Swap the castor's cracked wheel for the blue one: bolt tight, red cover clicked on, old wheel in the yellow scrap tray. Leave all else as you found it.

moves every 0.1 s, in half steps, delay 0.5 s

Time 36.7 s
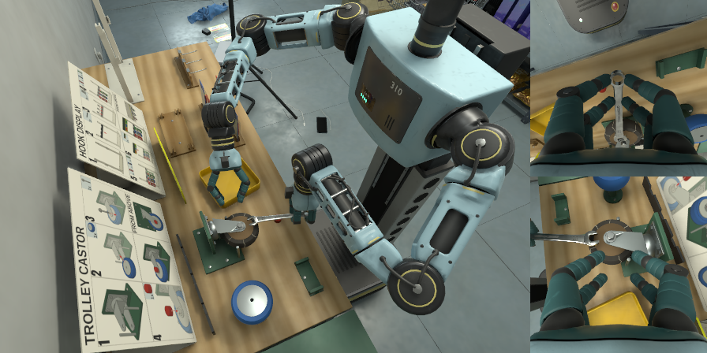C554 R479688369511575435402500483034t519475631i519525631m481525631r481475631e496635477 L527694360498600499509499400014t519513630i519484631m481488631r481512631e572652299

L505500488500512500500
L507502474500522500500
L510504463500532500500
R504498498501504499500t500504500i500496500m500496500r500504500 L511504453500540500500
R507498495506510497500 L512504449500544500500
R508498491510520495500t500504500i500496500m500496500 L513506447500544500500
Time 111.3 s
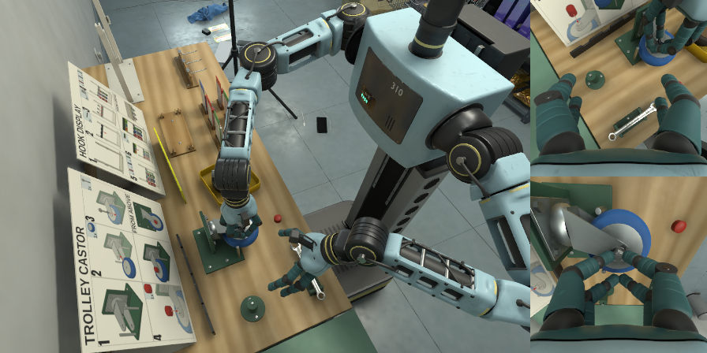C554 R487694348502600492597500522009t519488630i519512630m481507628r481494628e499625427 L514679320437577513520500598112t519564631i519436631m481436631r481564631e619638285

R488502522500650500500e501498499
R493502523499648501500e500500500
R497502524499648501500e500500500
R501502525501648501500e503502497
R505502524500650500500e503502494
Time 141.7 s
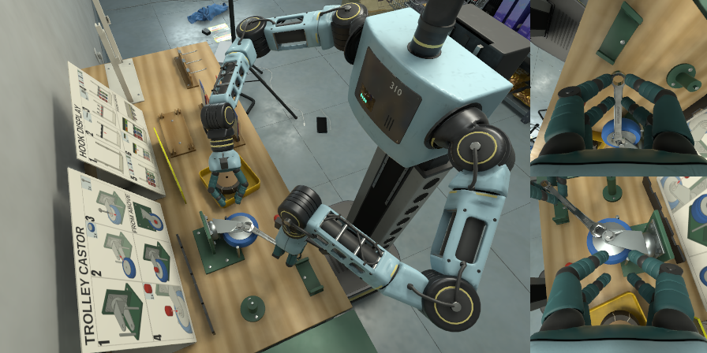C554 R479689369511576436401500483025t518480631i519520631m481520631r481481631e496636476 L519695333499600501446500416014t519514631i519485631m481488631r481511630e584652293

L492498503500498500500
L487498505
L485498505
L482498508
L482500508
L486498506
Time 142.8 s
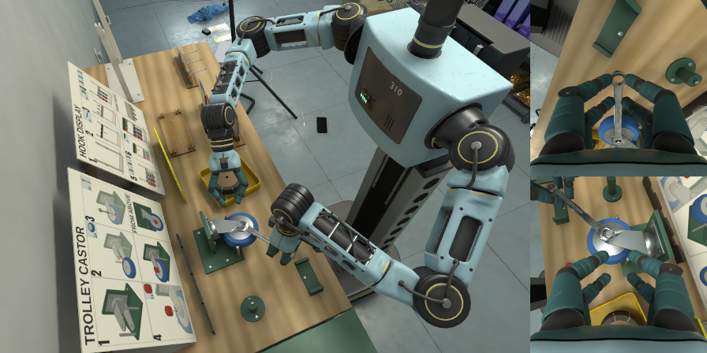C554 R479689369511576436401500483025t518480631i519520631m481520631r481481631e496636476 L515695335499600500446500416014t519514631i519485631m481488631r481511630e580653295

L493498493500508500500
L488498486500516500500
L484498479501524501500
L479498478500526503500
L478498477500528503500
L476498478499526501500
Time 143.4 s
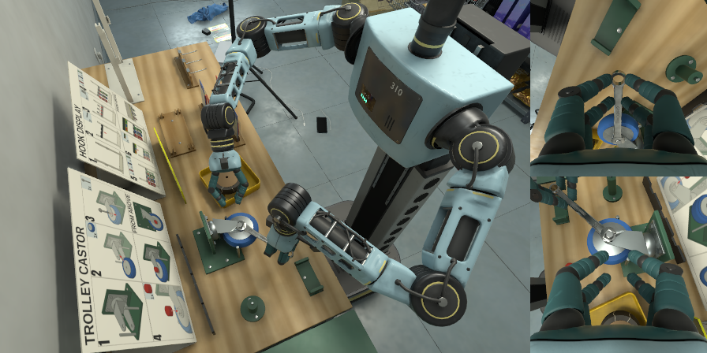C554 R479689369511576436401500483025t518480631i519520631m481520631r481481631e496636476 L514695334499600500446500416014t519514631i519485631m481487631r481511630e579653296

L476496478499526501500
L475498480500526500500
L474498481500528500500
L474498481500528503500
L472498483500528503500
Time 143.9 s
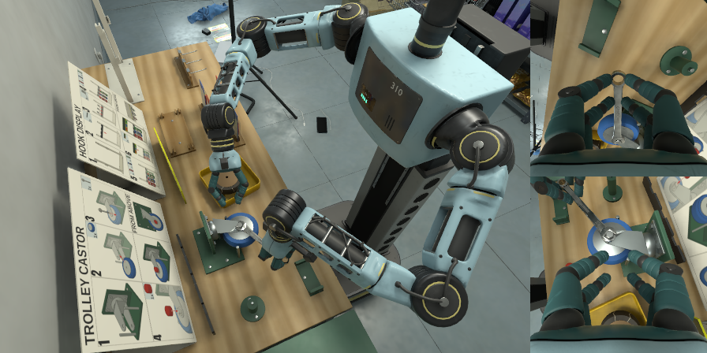C554 R479689369511576436401500483025t518480631i519520631m481520631r481481631e496636476 L510695330499600501431500428013t519514630i519485631m481487631r481511630e578651295

L470496483500528503500
L468496484499528501500
L470496486499526501500
L477498490500518503500
L486498495
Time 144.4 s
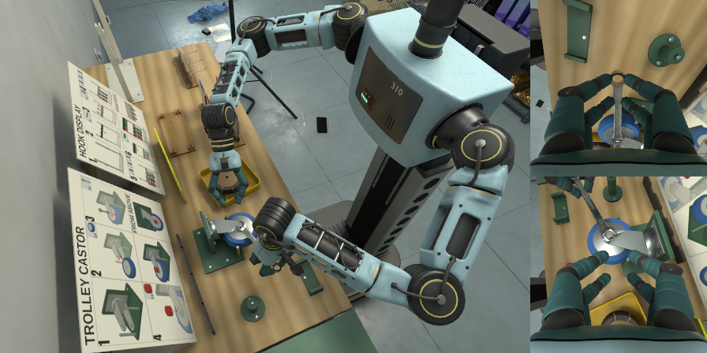C554 R479689369511576436401500483025t518480631i519520631m481520631r481481631e496636476 L506695326499600501419500441014t519513630i519484631m481487631r481511630e576649295

hold
Lt499493498m500518492
hold
hold
L490498499499504501500
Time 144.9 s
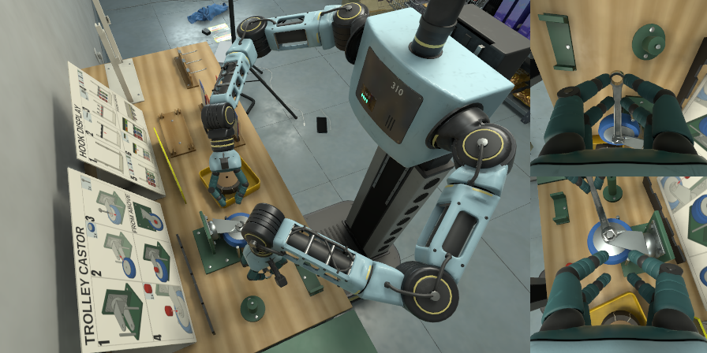C554 R479689369511576436401500483025t518480631i519520631m481520631r481481631e496636476 L501695323500600501410500456014t519513630i519483631m481486631r481510630e573648296

L487498496499508501500
hold
hold
Lt500495498r500488495
Lm500519491r500489495
hold
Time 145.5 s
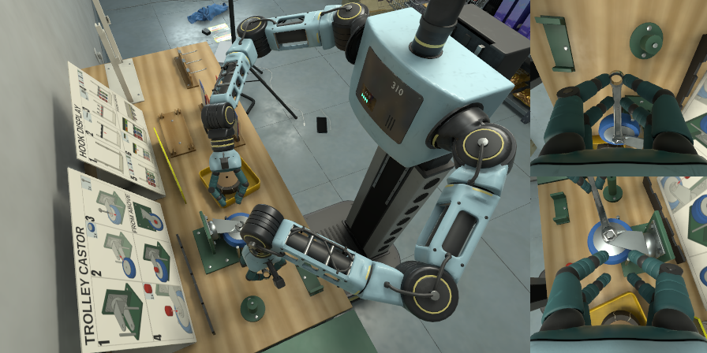C554 R479689369511576436401500483025t518480631i519520631m481520631r481481631e496636476 L501695323500600501409500458014t518511630i519482632m481486631r481509630e572648296

hold
L494498500500498503500
L499498501500494503500i500522491
L501498501500490503500
L504498504499490501500
L506498505500490500500r500490496
L509498505500490500500
L514498499m500519491
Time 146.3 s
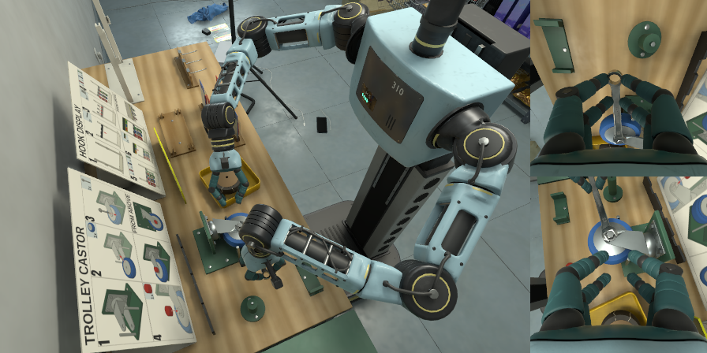C554 R479689369511576436401500483025t518480631i519520631m481520631r481481631e496636476 L501695323499600501409500459014t519510630i519480632m481485631r481508629e572648296

L519498491i500520492m500520491
L525496482500498500500
R503498500499500501500 L530494473
R504498498 L534492466t501491496i500517492m500517492r500487494
L534490466
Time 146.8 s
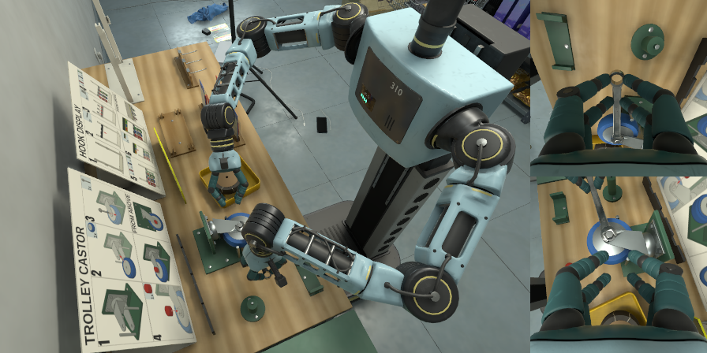C554 R479689369511576436401500483025t518480631i519520631m481520631r481481631e496636476 L502695323499600501412500452014t518513631i519483631m481486631r481510630e574648295

L524492476
Lt500489496m500507497r500491496
hold
hold
hold
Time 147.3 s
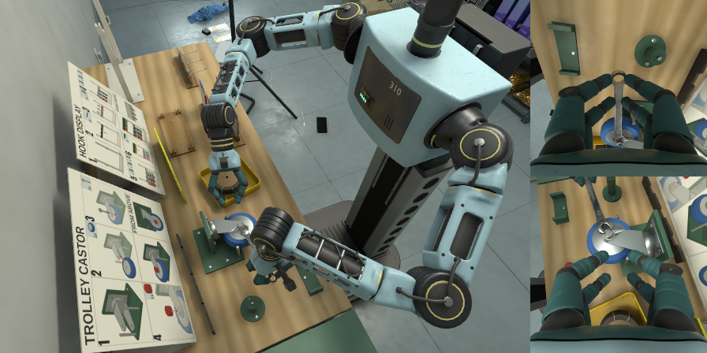C554 R479689369511575435401500483025t518480631i519520631m481520631r481481631e496636477 L507694319498600501413499451014t519515631i519485631m481490630r481511630e580647292

hold
hold
Li500517493m500506498r500493497
L501500499
hold
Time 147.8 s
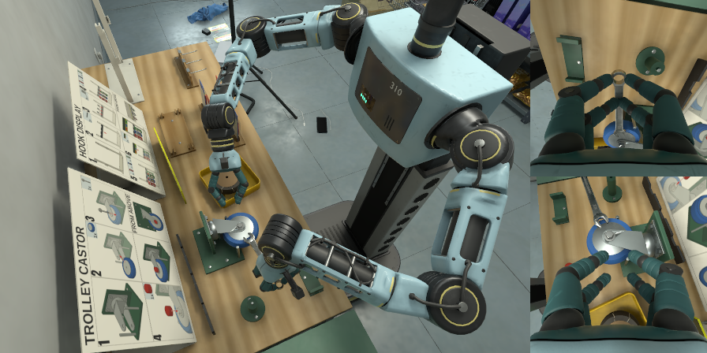C554 R479689369511575435401500483025t518480631i519520631m481520631r481481631e496636477 L509693317499600501413500451014t519515631i519485631m481494628r481507629e582646291

hold
L503500500
Li500517492m500505498
hold
hold
Lt500494498i500509497m500502500r500497499
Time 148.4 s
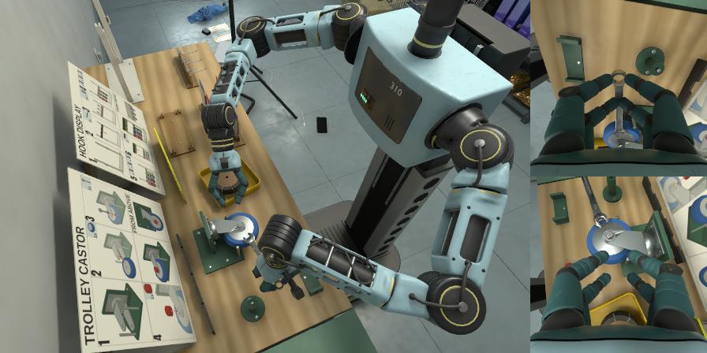C554 R479689369511575435401500483025t518480631i519520631m481520631r481481631e496636477 L509693316499600501413500451014t519515631i519485631m481494628r481507629e582646291

Lt500501500i500500501m500500501r500501500
Li500499500m500499500
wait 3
Lm500499503r500500502
hold
Lm500500502r500499502
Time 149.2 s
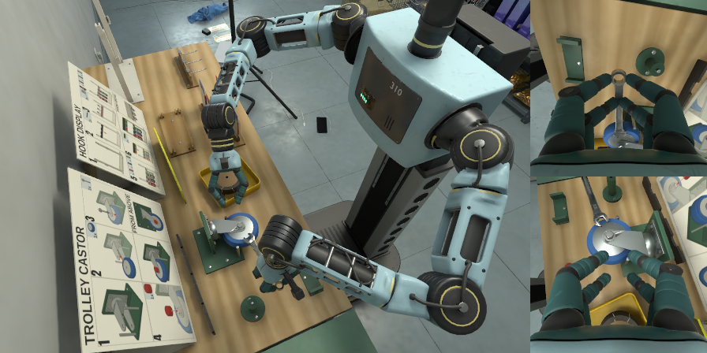C554 R479689369511575435401500483025t518480631i519520631m481520631r481481631e496636477 L509694316499600501413500451017t519517631i519483632m481493628r481508629e582646291

Lm500503501r500497501
Lm500504500r500496500
Lt500492497i500511496m500510495r500490495
Lt500495500i500504500m500503500r500497500
Li500503501m500502500
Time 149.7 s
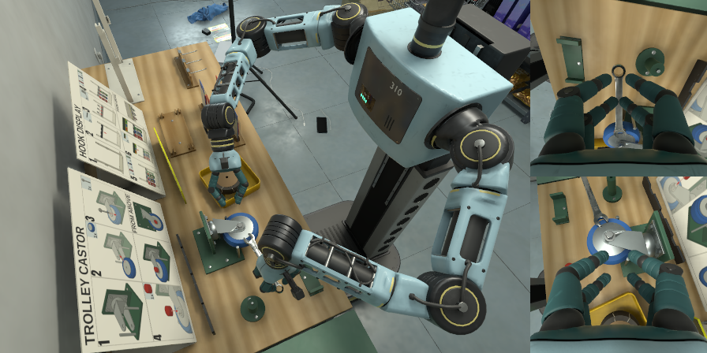C554 R479689369511575435401500483025t518480631i519520631m481520631r481481631e496636477 L509694316499600501413500451016t519516631i519484631m481492631r481508631e582646291

Lt500498501i500501502
Lt500496500i500503501r500497499
Lt500495500i500505500
Lt500496500i500505500
Lt500498499i500505498m500507497r500493497
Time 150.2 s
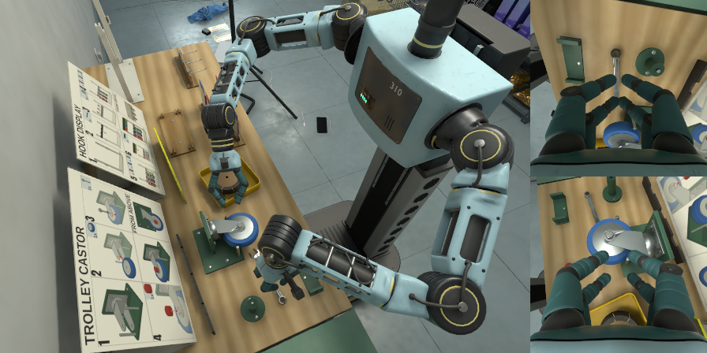C554 R479689369511575435401500483025t518480631i519520631m481520631r481481631e496636477 L509694316499600501413500451006t519511631i519489630m481493632r481507632e582646291

L503498500501500501500t500491495i500515492m500518491r500482491
L503496500506500503500t500489495i500517491m500520490r500480490
L503494500507500504500t500496499i500506498m500509496r500491496
L503494500509500505500t500499500i500503499m500506497r500494497
L503494500507500504500r500495497
L503496500507500504500t500499499i500503498m500506497
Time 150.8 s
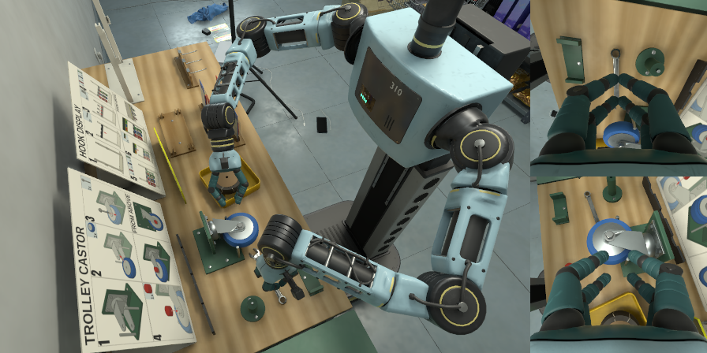C554 R479689369511575435401500483025t518480631i519520631m481520631r481481631e496636477 L509694316499600501413500451000t519506631i519493631m481494632r481506632e582646291

L501496501
Lm500505497
hold
Lr500495497
hold
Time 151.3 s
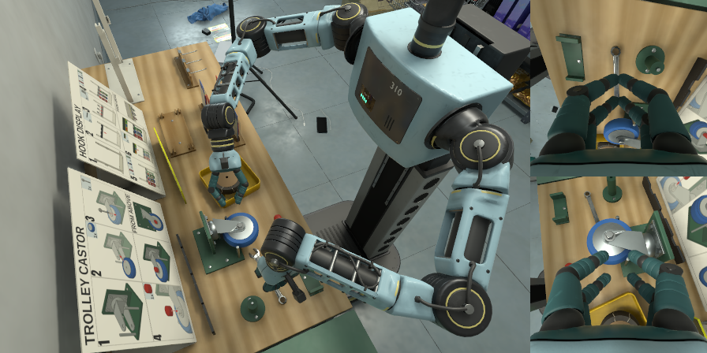C554 R479689369511575435401500483025t518480631i519520631m481520631r481481631e496636477 L509693316496600506413500451000t519506631i519493631m481494632r481506632e584646290

Lm500505498
L496500513499498499500r500495498
L486500536493498496500
L477500555490498493500m500504498
L473498565487496493500r500495498
L478498556488496495500
L487498535
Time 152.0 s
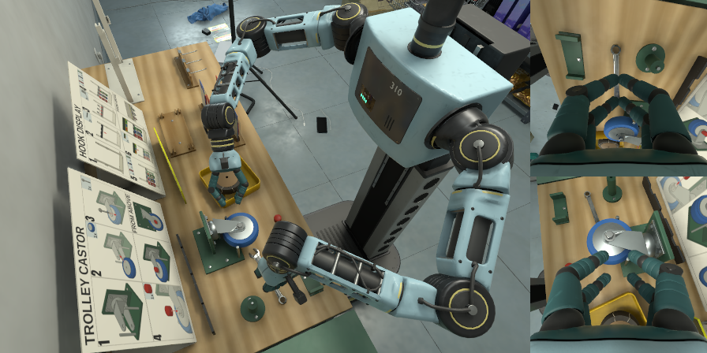C554 R479689369511575435401500483025t518480631i519520631m481520631r481481631e496636477 L509693316496600507413500451000t519506630i519493630m481494631r481506631e584646290

Lr500496498
hold
hold
hold
Li500503499m500503498
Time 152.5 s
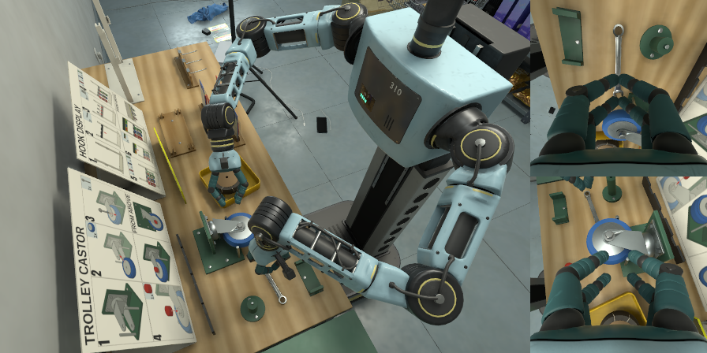C554 R479689369511575435401500483025t518480631i519520631m481520631r481481631e496636477 L504693327500600500414500449000t519506630i519493630m481494631r481506631e574648296

Lt500507503i500494502m500494502r500505502
Lt500524506i500475506m500473506r500526506
Lt500543504i500460505m500459505r500541505
Lt500543500i500450500m500454501r500553499
Lt500534496i500465497m500461496r500537497
Lt500521495i500475494m500473494r500526494
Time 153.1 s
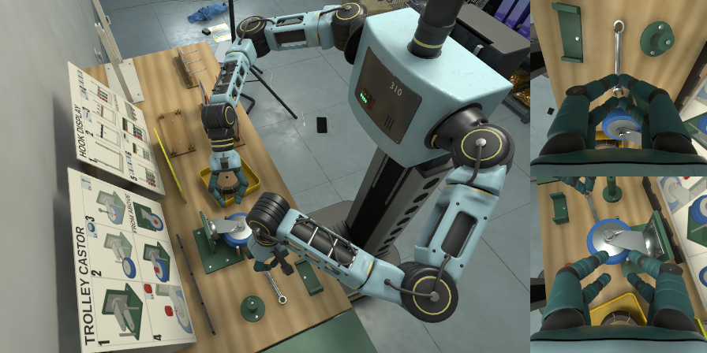C554 R479689369511575435401500483025t518480631i519520631m481520631r481481631e496636477 L504693327500600500414500449000t519508631i519493631m481493631r481507631e573648296

Lm500486496r500512496
Lm500494497
Lt499496499i500504499m500504499r500496499
Lt499488500i500512500m500512499r500488499
Lt500488500i500512500
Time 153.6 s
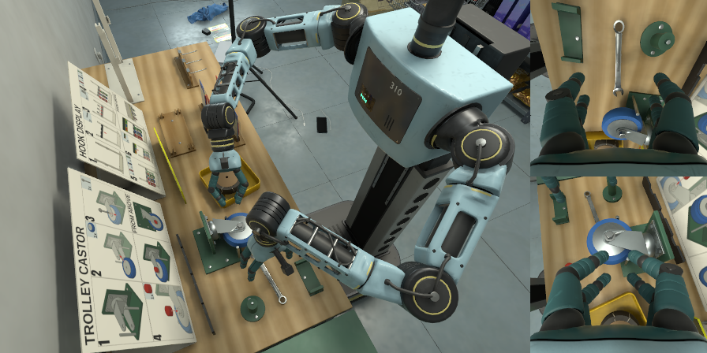C554 R479689369511575435401500483025t518480631i519520631m481520631r481481631e496636477 L504693327500600500414500449105t519561633i519441633m481439634r481561634e573648296

Lt500488500i500511500m500511500r500490500
Lt500489500i500511500m500511500r500489500
Lt500488494i500511495m500512498r500488498
Lt500488488i500511490m500511494r500489495
Lt500484482i500517483m500513486r500487487
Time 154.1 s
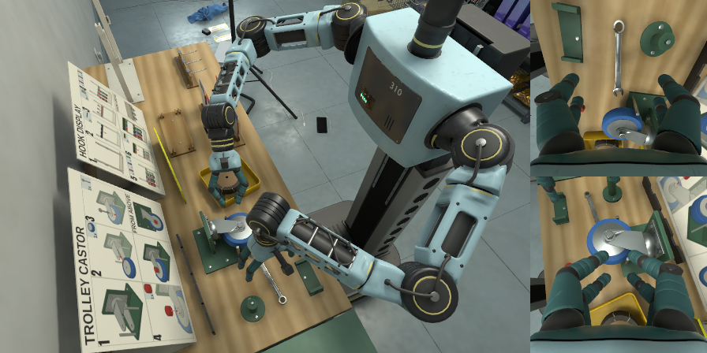C554 R479689369511575435401500483025t518480631i519520631m481520631r481481631e496636477 L504693327500600500414500449095t518555631i519445631m481443631r481557631e573648296

Lt500487486i500515485m500516483r500484483
Lt500490490i500512488m500513486r500487485
Lt500491495i500508492m500510490r500490489
Lt500496497i500507495m500508493r500492493
Li500502497m500507496r500493496
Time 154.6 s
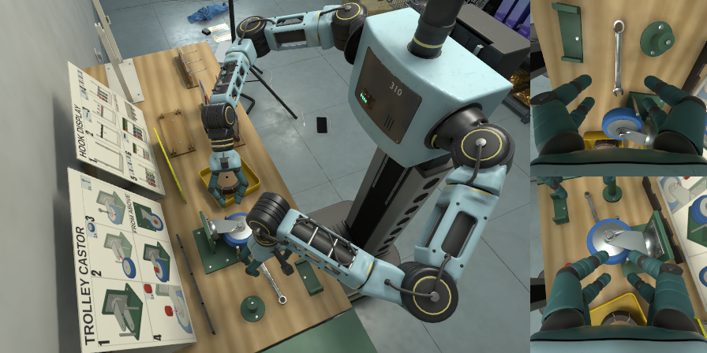C554 R479689369511575435401500483025t518480631i519520631m481520631r481481631e496636477 L504693327500600500414500449051t519532617i519465620m481462623r481538624e573648296

Lt500498499i500502499m500502498r500498498
Li500502499m500502499r500497499
Lt500498499i500504498m500503498r500497498
Li500501500m500501500r500499500
Lt500500501i500501500m500501500r500499500
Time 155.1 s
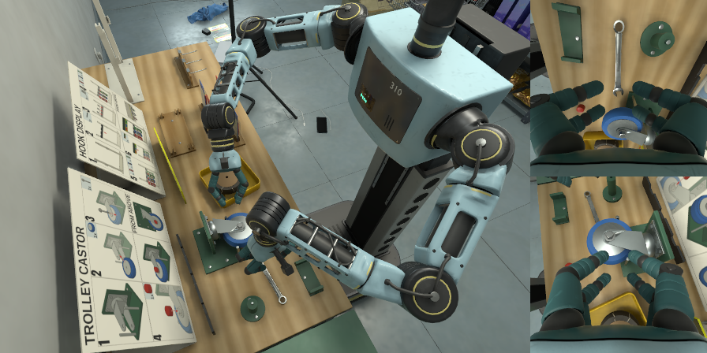C554 R479689369511575435401500483025t518480631i519520631m481520631r481481631e496636477 L504693327500600500414500449031t519523609i519477609m481477610r481523610e573648296

L501502501t500500501
L501516501
L501532501
L503548500
L503556500
L503556500
L501550501
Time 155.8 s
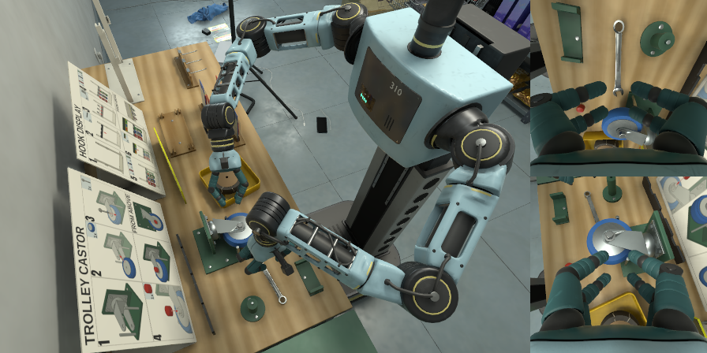C554 R479689369511575435401500483025t518480631i519520631m481520631r481481631e496636477 L504694327500600500414500449026t519521609i519479609m481479609r481521609e573649296

L501532501
hold
hold
hold
L503498500
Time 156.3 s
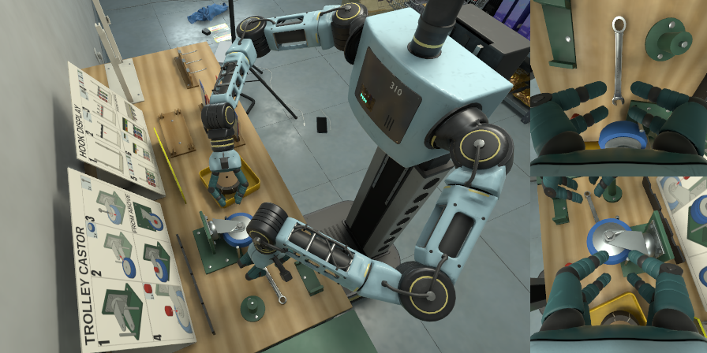C554 R479689369511575435401500483025t518480631i519520631m481520631r481481631e496636477 L504705327500600500414500449026t519521609i519479609m481479609r481521609e574652297

hold
L503508500
L503522500
L501538501
L503548500500502500500
L503550500
L503544500
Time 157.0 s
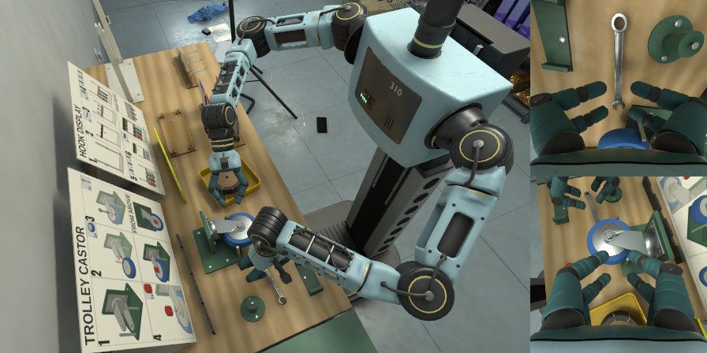C554 R479689369511575435401500483025t518480631i519520631m481520631r481481631e496636477 L504706327500600500414500449026t519521609i519479609m481479609r481521609e575653297

L501534501
L501524501500500500500
L501520501
L503518500
L503514500
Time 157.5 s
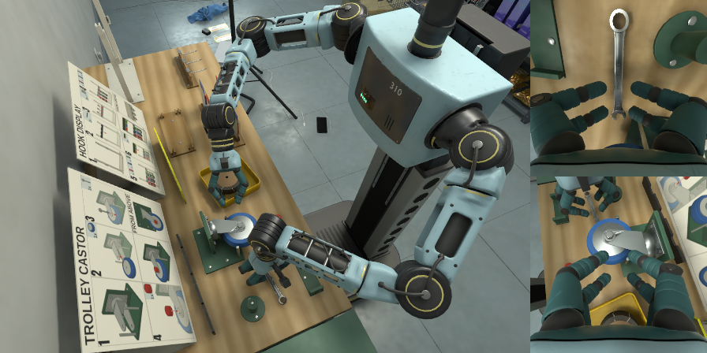C554 R479689369511575435401500483025t518480631i519520631m481520631r481481631e496636477 L504715327500600500414500450026t519521609i519479609m481479609r481521609e575655299

L503508500
hold
hold
Lt500495499i500505500m500505500r500495500
hold
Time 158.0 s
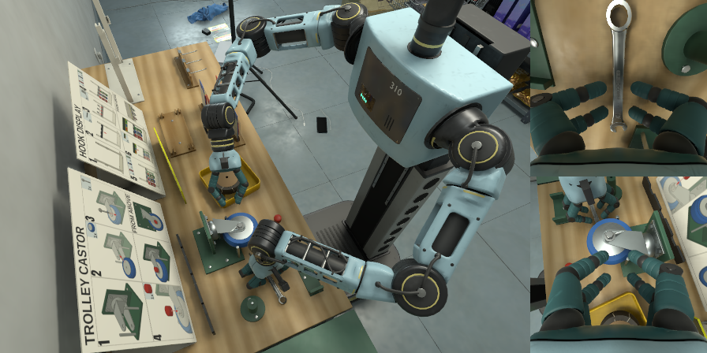C554 R479689369511575435401500483025t518480631i519520631m481520631r481481631e496636477 L504720327500600500414500450026t519521609i519479609m481479609r481521609e575657300

Lt500495499r500495500
Lt500495500i500505500m500505500r500495500
Lt500496500i500505500m500505500r500495500
Lt500496500m500505500r500495500
Lt500495500i500505500m500505500r500495500
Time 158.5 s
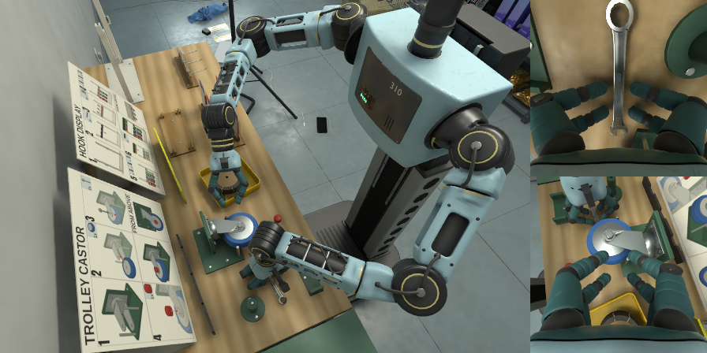C554 R479689369511575435401500483025t518480631i519520631m481520631r481481631e496636477 L504721327500600500414500450019t519517609i519482609m481482609r481518609e575657300

Li500505500m500505500r500495500
Lm500499500r500498500
Lt500501500i500505500r500501500
Lt500499499i500502498m500502498r500498498
Lt500497498i500504497m500505497r500495497
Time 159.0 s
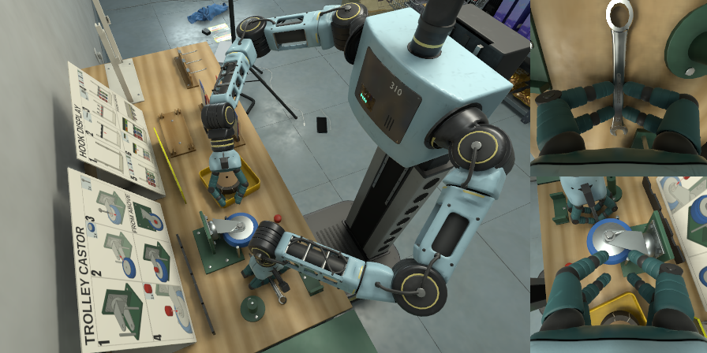C554 R479689369511575435401500483025t518480631i519520631m481520631r481481631e496636477 L504721327500600500414500450007t519511609i519488609m481489609r481511609e575657300

Lm500506497r500494496
Lr500495497
L501496501i500504497
L501490501
L501482501
L501476501
L503470500
L503464500
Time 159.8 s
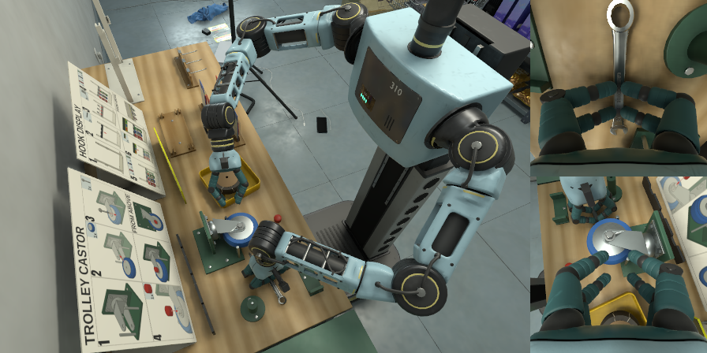C554 R479689369511575435401500483025t518480631i519520631m481520631r481481631e496636477 L504721327500600500414500450004t519510609i519490609m481490608r481510609e575657300

L501460501
L501458501
L501464501
L501476501
hold
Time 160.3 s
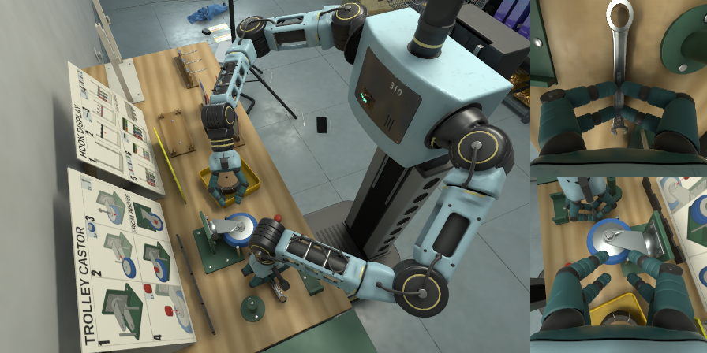C554 R479689369511575435401500483025t518480631i519520631m481520631r481481631e496636477 L504717327500600500414500450004t519510609i519490609m481490609r481510609e575655299

hold
hold
R516500504501508499500t500495500i500505500m500505500r500494500 L521500498500502500500
R533504506503518500500t500494500i500506500m500506500r500493500 L542502498500506500500
R554506509504530498500 L562502497500508500500
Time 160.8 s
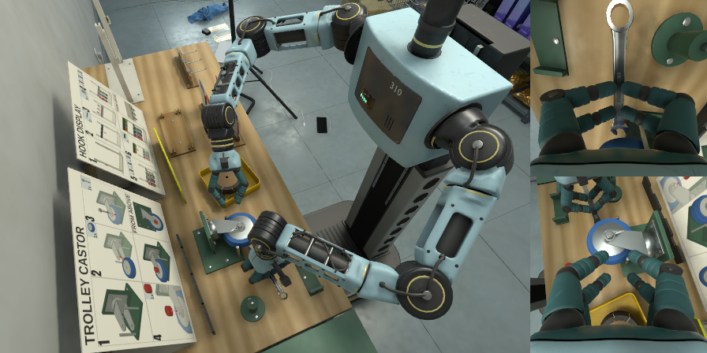C554 R479689369511575435401500483025t518480631i519520631m481520631r481481631e496636477 L504710327500600500414500450004t519510609i519490609m481490609r481510609e575654298

R571508511506538500500 L571502497500510500500
R581508512506544500500 L573502497500510500500
R584510512506548500500 L575504495501510499500
R581514506504548498500e505526491 L575504495501510499500
R576518499503550500500 L573504497501510499500
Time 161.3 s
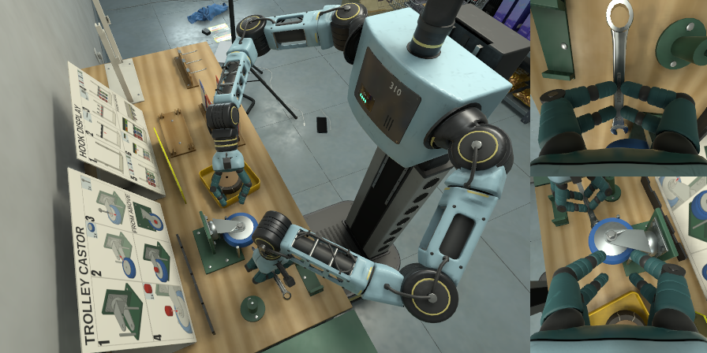C554 R484690370504576436400500494035t518474631i519526632m481526631r481474631e496635479 L511710327500600500412500452004t519510609i519490609m481490609r481510609e579653296

R573524488500550500500 L568506497500508500500
R568530479499550501500 L557510498500508500500
R560538473496546502500 L540514498
R551546474496540502500 L523518499
R535554483497526500500e535572462 L510522501
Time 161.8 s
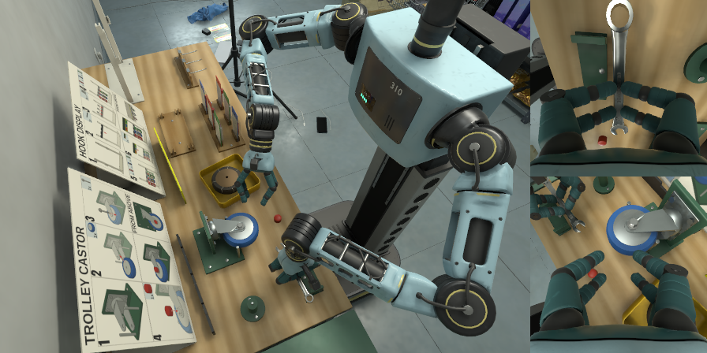C554 R500693371483579441404500528037t518474631i519526632m481526631r481474631e498639479 L526711326500600500409500459004t519510609i519490609m481490609r481510609e592651290

R521556492499514501500 L504522501i500503498m500504498r500496498
R508542500 L502516504t500499499i500501499m500501499r500499499
Lt500501500i500499500m500499500r500501500
R500508503500500500500 L501502501t500504500i500497500m500497500r500504500
Lt500506500i500494500m500494500r500506500
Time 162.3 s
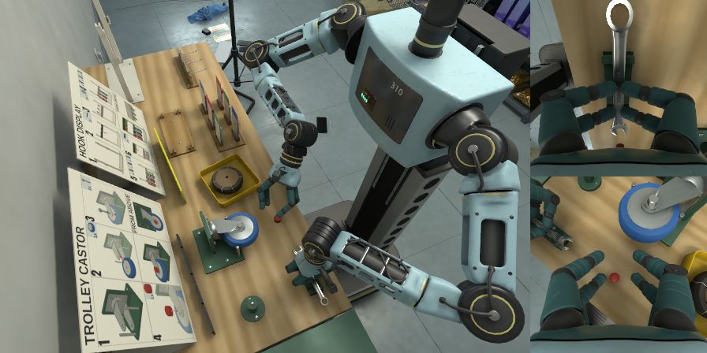C554 R510701367467578446415501553037t518474631i519526632m481526631r481474631e502654468 L532715325499600500408500461004t519510609i519490609m481490609r481510609e599649288

Lt500512500i500488500m500488500r500512500
R501498501
Lm500493500
hold
Li500498500
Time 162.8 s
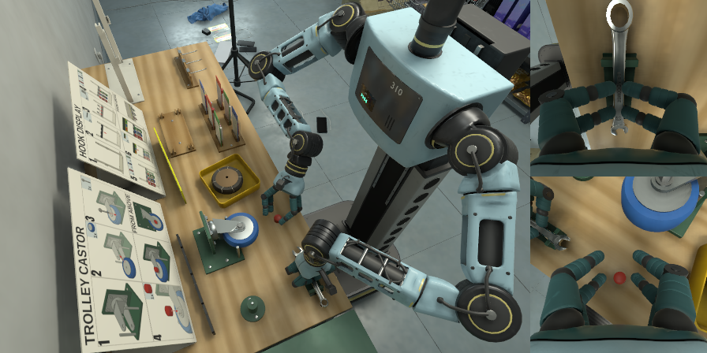C554 R511707366466578447416500555037t518474631i519526632m481526631r481474631e505658467 L532717326500600500408500461010t519513609i519488609m481487609r481513609e599650289

hold
hold
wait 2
R499508501
R499518501
R499524501
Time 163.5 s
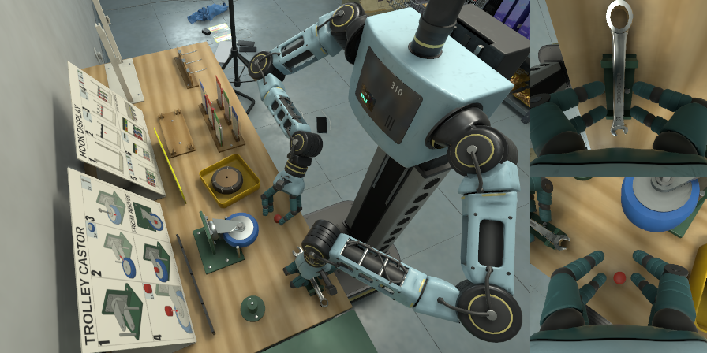C554 R511707366466578447416500555037t518474631i519526632m481526631r481474631e505658467 L533717325500600500408500461030t519523609i519477609m481477609r481523609e599650289

R501524501
R501524501
R501522501
R501514501e511512502
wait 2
Rt500506500i500493500m500494500r500506500
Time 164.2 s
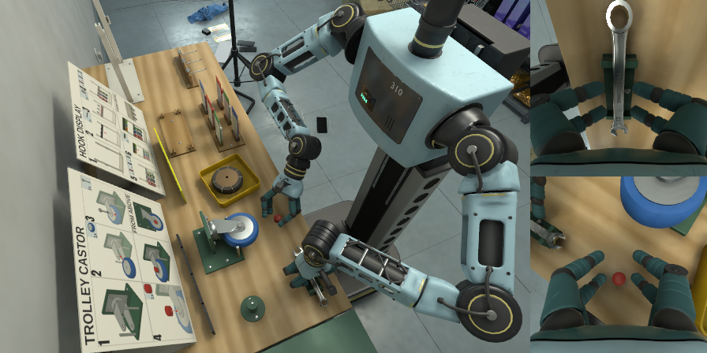C554 R511711366466578447416500555037t518474631i519526632m481526631r481474631e506660467 L533717326500600500408500461030t519523609i519477609m481477609r481523609e599650288

Rt500502499i500497499m500497499r500502499
Rt500505499i500492498m500492498r500507499
R501500501t500505500i500494500m500495500r500504500
Rt500504501
Rt500504501i500497501m500497501r500503501
